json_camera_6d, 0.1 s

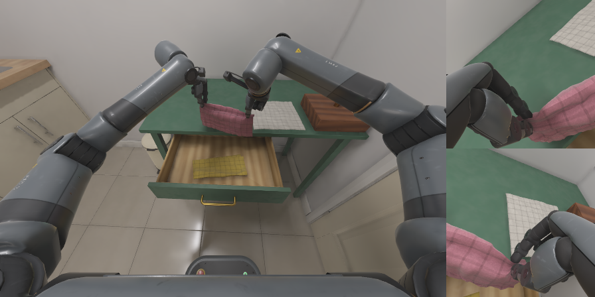R 101 -135 579, -15 63 76, 50 -61 61, 0, tips 16 40 122, 24 55 123, 6 45 63, -14 43 56. L -83 -198 631, 12 70 70, -29 70 -65, 0, tips 15 -31 124, 23 -46 123, 6 -45 63, -14 -43 56. Base. Head 0 49. Camera 1285, 0 -66 -75
{"right": {"position": [0.101, -0.135, 0.579], "rotation": [-0.852, -0.474, 0.224, 0.501, -0.613, 0.610], "gripper": 0.000, "thumb": [0.016, 0.040, 0.122], "index": [0.024, 0.055, 0.123], "middle": [0.006, 0.045, 0.063], "ring": [-0.014, 0.043, 0.056]}, "left": {"position": [-0.083, -0.198, 0.631], "rotation": [0.951, 0.123, -0.284, -0.285, 0.700, -0.654], "gripper": 0.000, "thumb": [0.015, -0.031, 0.124], "index": [0.023, -0.046, 0.123], "middle": [0.006, -0.045, 0.063], "ring": [-0.014, -0.043, 0.056]}, "base": [0.000, 0.000, 0.000], "head": [-0.001, 0.851]}

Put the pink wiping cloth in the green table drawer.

{"right": {"position": [0.100, -0.135, 0.579], "rotation": [-0.852, -0.473, 0.224, 0.502, -0.614, 0.609], "gripper": 0.000, "thumb": [0.017, 0.042, 0.121], "index": [0.024, 0.051, 0.122], "middle": [0.006, 0.045, 0.063], "ring": [-0.013, 0.043, 0.056]}, "left": {"position": [-0.084, -0.198, 0.631], "rotation": [0.951, 0.122, -0.284, -0.285, 0.701, -0.654], "gripper": 0.000, "thumb": [0.017, -0.041, 0.121], "index": [0.022, -0.038, 0.120], "middle": [0.006, -0.045, 0.063], "ring": [-0.013, -0.042, 0.057]}, "base": [-0.005, 0.000, -0.048], "head": [-0.002, 0.851]}
